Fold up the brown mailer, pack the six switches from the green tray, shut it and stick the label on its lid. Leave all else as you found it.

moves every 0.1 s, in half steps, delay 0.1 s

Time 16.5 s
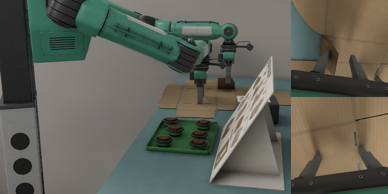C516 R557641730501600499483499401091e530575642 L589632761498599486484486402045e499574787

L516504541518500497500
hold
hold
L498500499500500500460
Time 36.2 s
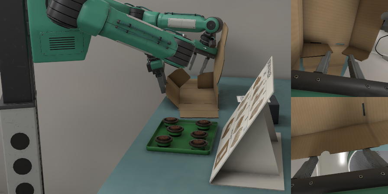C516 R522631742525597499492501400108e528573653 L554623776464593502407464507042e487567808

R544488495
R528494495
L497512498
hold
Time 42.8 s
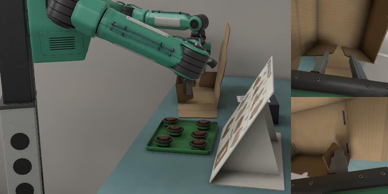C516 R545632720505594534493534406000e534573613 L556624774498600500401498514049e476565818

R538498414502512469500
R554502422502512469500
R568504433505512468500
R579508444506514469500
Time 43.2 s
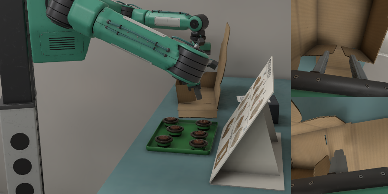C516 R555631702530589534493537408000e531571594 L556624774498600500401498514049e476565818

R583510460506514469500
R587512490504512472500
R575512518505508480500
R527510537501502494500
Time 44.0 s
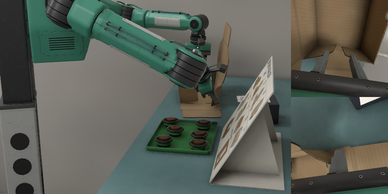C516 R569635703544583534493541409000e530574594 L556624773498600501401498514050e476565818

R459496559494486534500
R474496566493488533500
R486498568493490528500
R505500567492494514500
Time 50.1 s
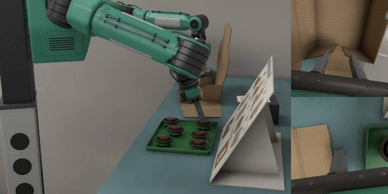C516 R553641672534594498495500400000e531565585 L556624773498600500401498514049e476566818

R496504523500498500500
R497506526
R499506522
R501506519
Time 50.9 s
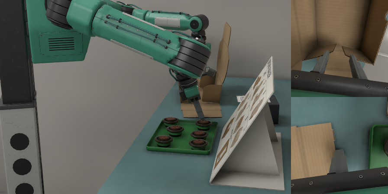C516 R552641675534594497496499400000e532565588 L556624773498600501401498514049e476566818

R499478509519500499500
R498470508526498499500
R498466511531498499500
R500468516533500498500
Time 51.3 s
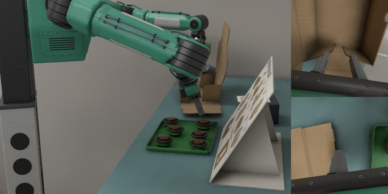C516 R552638676534594506496507400000e530564583 L556625774498600500401498514049e476566818

R499474522532500500500 L490532506
R501480531528500500500
R501486535521500500500 L492532507
R500494528512500500500
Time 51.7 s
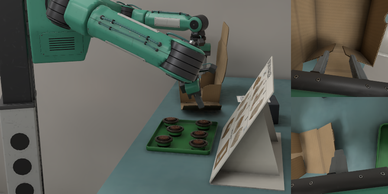C516 R553631680535589529496532405000e526565574 L556625773498600500401498514050e476566818

hold
L493526505
L493528505
hold
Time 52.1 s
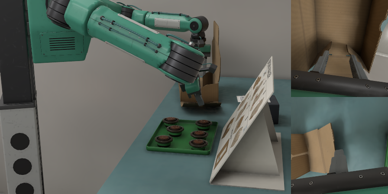C516 R553631683535587534496537407000e526566574 L556626774498600500401498514051e475566818

R498498503 L493530505
R499492509 L493532505
R502484517
R501482522503500499500
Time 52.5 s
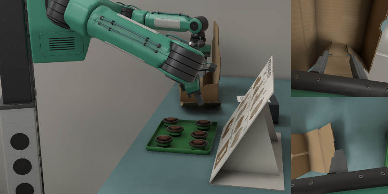C516 R553630683535587534496537407000e526566574 L556626774498600500401498514051e475566818

R503484523
R501488522504498500500
R501492522504500500500
R502498520503500499500
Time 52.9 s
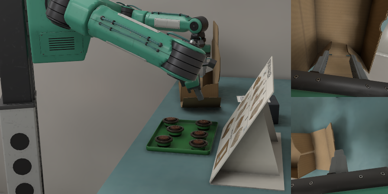C516 R553626687535586536497539408000e527565576 L556626774498600500401498514051e476566818

R502500517
hold
R500504507
hold
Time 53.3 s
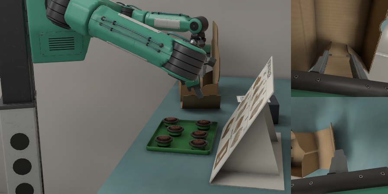C516 R553625689536586537497540409000e528566578 L556626773498600500401498514051e476566818

hold
R501516487497500501500
R500530468493500500500
R500540461 L493530505
R500542463
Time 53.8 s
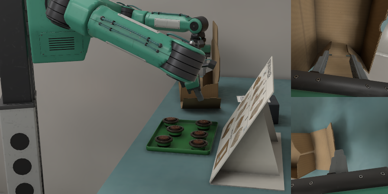C516 R553628686536587535497538408000e527566576 L556626773498600500401498514051e476566818

R501546470
R498546483
R500530493
R500510500
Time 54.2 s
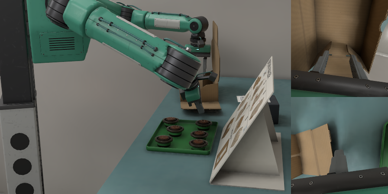C516 R553638679536587534497538407000e523569571 L556626773498600500401498514051e476566818

hold
hold
hold
L493524505
L493518505
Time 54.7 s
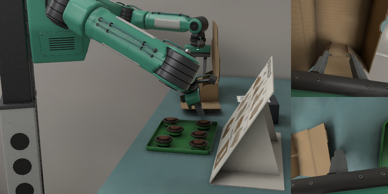C516 R553640679536587534497538407000e522570571 L556626773498600500401498514051e476566818

L492516509
L491514516501500503500
L492512523
L491514527502500504500
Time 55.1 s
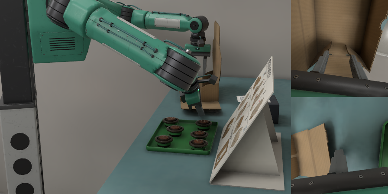C516 R553640679536587534497538407000e522570571 L556626774498600500401498515050e475566818

R499500502 L492514530
L492516530
L492520530
L492520530502498501500
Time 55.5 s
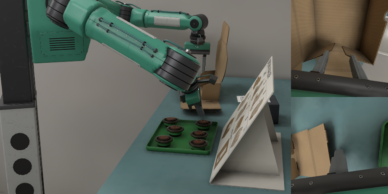C516 R553640679536587534497538407000e522570571 L556624779497600500401497515050e474565820

L491522527
L492522523502498501500
L491522516
hold
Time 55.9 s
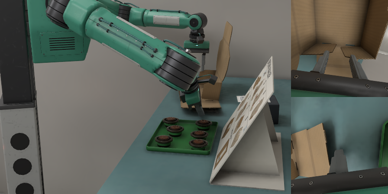C516 R553640679536587534497538407000e522570571 L555624783497600501401497513050e472564821

hold
hold
L494526503
L494528503
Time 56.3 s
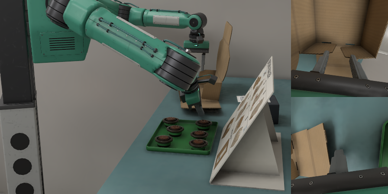C516 R553640679536587534497538407000e522570571 L555624783497600501401497513050e472564821

L494530503
L494532503
hold
L494534503
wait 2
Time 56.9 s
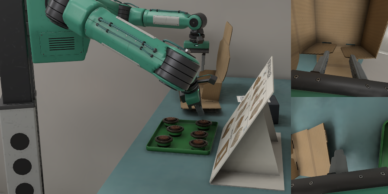C516 R553640679536587534497538407000e522570571 L556624783498600501401498513049e472564821

R504502516
R506502529
R505494528
R502486520
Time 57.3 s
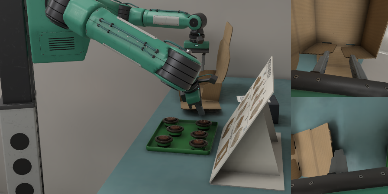C516 R554640682536587534497538407000e523570574 L556624783498600501401498514049e472564821

R502476517
R501470522
R501464526
R501462531499500502500e521480524
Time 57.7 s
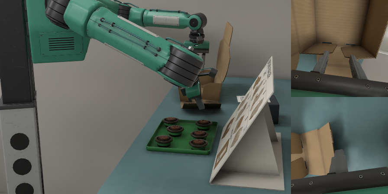C516 R554634685536587534497537407000e525569576 L556624783498600501401498513049e472564821

R502456533495500501500
R503450534493500500500
R503444534491500499500
R507440536491500499522
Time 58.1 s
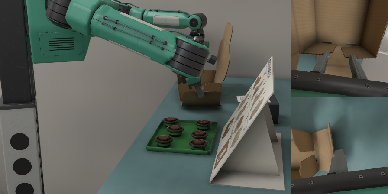C516 R554624692535589530496534406000e530564583 L556624783498600501401498514049e472564821

R510442543491500499500
R513450549491500499540
R515462555
R516472556497500501523
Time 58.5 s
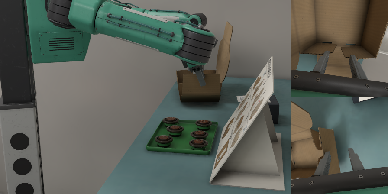C516 R556612701535590525496528404044e536558594 L556624783498600501401498514049e472564821

R516486556503500499500
R516498553507500500500
R511502534
hold
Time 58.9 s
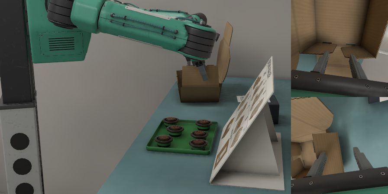C516 R559610711535590527497530405066e539557604 L556624783498600501401498514049e472564821

hold
hold
R504518521507500500522 L492536502500498504500
R508534542512502500539 L490538501500496507495
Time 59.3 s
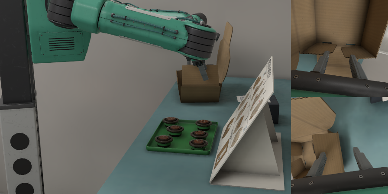C516 R560610713535589528497531405066e539557605 L556624783498600501401498514049e472564821

R507546548513502501500 L490540501502494508500
R505550544513500501521 L491538499502492508496
R501540538507500500500 L491538499501492510500
R500526532501500498482 L490538497501492510496
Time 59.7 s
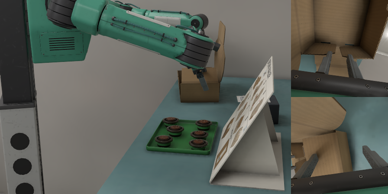C516 R561618722535586536496540409108e537564610 L555625783494600501401494511036e474565820

R500514528 L491538499
R500508523500500500475 L493532500500496504500
R501502519
R500502512497500501485 L493532500
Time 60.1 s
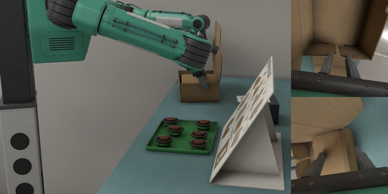C516 R561622728536585537496541409073e537567616 L555626783490600501401490507029e475565819

R501516505489498503500
R504532500481498505488
R506540497475498507500
R505542499473498507495
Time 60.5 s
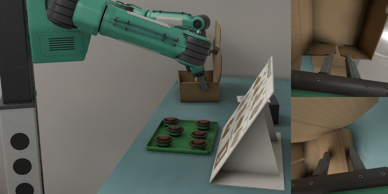C516 R561626729533590529496532405046e537566621 L555625783490600501401490507029e475565819

R507542500472498509500
R507544500473498510497
R506536497473498510500
R505532499476498509496
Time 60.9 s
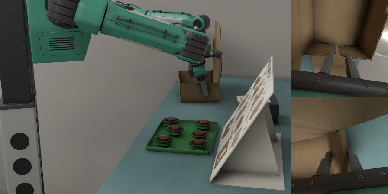C516 R562633729527595513496515401039e537565631 L555625783490599501401490507029e475565819

R504520498484500507500
R502512497490500506500
R501510491
R500510488497500501486
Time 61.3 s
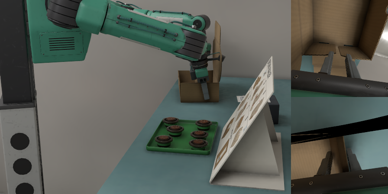C516 R563638728521598500496501400035e535565639 L555626783490599501401490507029e475565819

R500510484
R501512482498500499490
R500514484496500500490
R501514487495500501490
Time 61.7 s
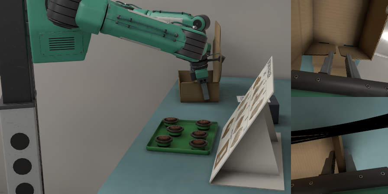C516 R563638726521598502496503400019e536565637 L555625783490600501401490507029e475565819

R500514488495500501491
R501514491496500500492
hold
R501512498500500500496
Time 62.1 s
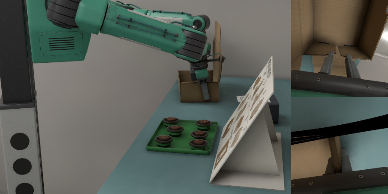C516 R563638725521598500496501400010e536565636 L555625783490600501401490507029e475565819

hold
R501512498
R501514498502500501504
R501518498
R501522498
R501526498
R501528498
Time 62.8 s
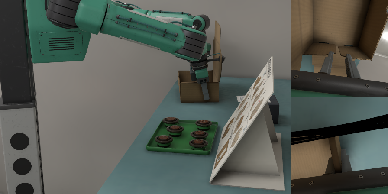C516 R563638725521598499496500400009e536565637 L555625783490600501401490507029e475565819

R501530498
hold
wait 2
R504530498500500496500
R508528498500500488500
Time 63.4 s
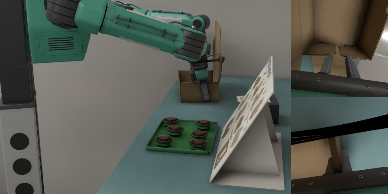C516 R563639725521598499496500400009e536565637 L555625783490600501401490507029e475565818

R513528498500500484500
R515526497501500482500
R513522498500500484510
R510518499502500489503
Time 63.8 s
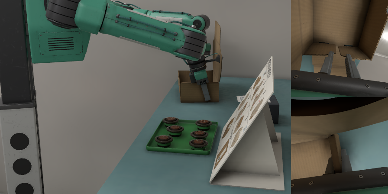C516 R564639725530595498496499400010e536565637 L555625783490600501401490507029e475565818

hold
R506520497
R506524497499500497494
R506524497499500497500
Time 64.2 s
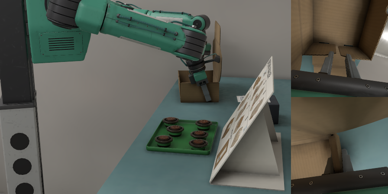C516 R565639725533594499496500400013e536565637 L555626783490600501401490507029e475565819

hold
R508530498
R508532498502500497497
R508534498500500496497
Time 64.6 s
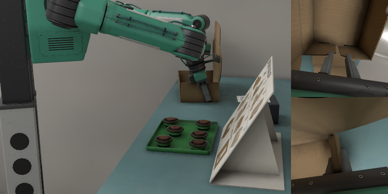C516 R565640725533594499496500400009e536565637 L555625783490600501401490507029e476565818

R508534498500500496497
R508534498502500497497
R508534498502500497497
hold
R508534498500500496497
R508534498500500496497
R508534498502500497497
R506526497502500497495 L495518501
R504514498 L494490503500498500500
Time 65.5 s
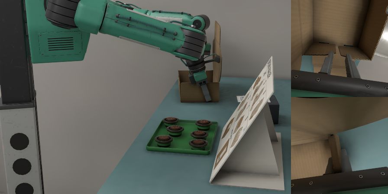C516 R565640725533594498496500400009e536565637 L555625783491600501401490507029e476565818

R502508497 L494472510499488497497
R502506497 L493464521498472492500
R501506494 L491468527498458487491
R501506491500498496500 L489482524498454487500
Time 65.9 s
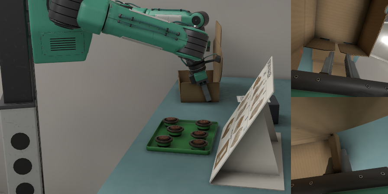C516 R565640725533594499496500400009e536564636 L554621786493600499400493496027e472564822

R501506482499496497500 L486492513497454489495
R503506474499490497500 L479496504497450489500
R504506465502488497500 L472494496498446487494
R505506459502486497500 L464496486498444487500e459498520
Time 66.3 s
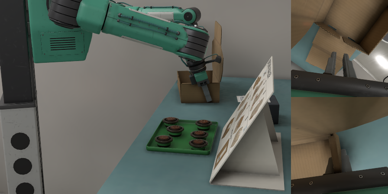C516 R565640723533594499498500400009e537564633 L552618790502600497406500465017e463564826

R505506455499482497500 L458496481497442489500
R506506453499480497500 L453498478497442489500
R505506452500482496500 L449506476497440489496
R505506452500482496500 L448510475497440489500
